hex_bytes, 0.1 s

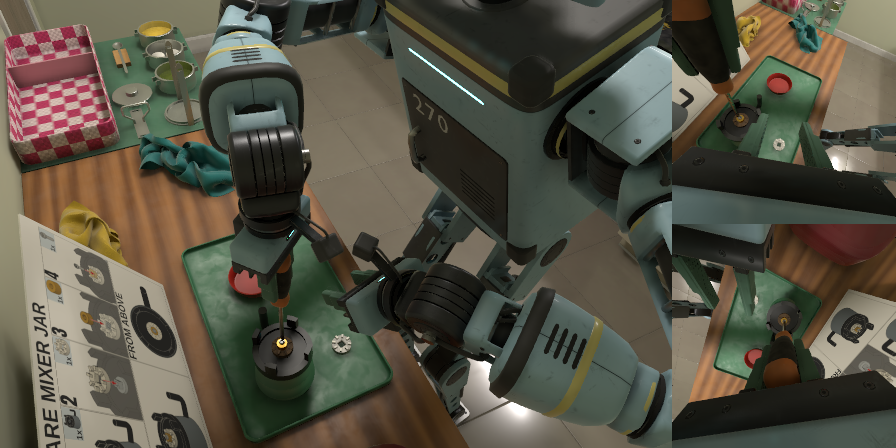R -66 562 414, 0 100 0, -42 0 -91, 29. L 26 610 441, -50 65 57, 76 1 65, 44. Base. Camera 821, 2 73 68, 100 -2 0

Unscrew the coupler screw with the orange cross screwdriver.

80C8027FA8087FAAC7FFE80080080080080080098C800800800
